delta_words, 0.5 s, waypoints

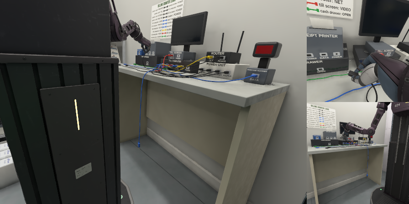R -54 -32 1086, 1 82 57, 100 -5 7, 2, tips 13 29 104, 13 48 105, 6 38 52, -9 35 48, -18 35 43. Base. Camera 939, 2 31 95, 100 -6 0

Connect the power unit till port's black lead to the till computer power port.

R right 102 up 2 near 170 tipaway 2 cw 31 tipleft 1 close 2t501513496i502488496m500500500r500500500l500500500 B500500500
